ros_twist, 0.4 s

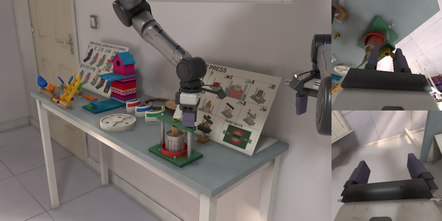R 157 -248 248, -1 -4 -100, 54 84 -4, 94. L 222 127 153, 0 0 -100, -99 -11 0, 37. Base. Camera -732 -133 549, 88 32 -34, 34 -94 0

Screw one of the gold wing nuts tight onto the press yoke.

right_twist: {linear: {x: 0.000, y: 0.000, z: 0.000}, angular: {x: 0.00, y: 0.00, z: 0.00}}
right_gripper: {position: 0.094}
left_twist: {linear: {x: -0.001, y: 0.000, z: 0.000}, angular: {x: 0.00, y: 0.00, z: -0.17}}
left_gripper: {position: 0.047}
cmd_vel: {linear: {x: 0.000, y: 0.000}, angular: {z: 0.000}}
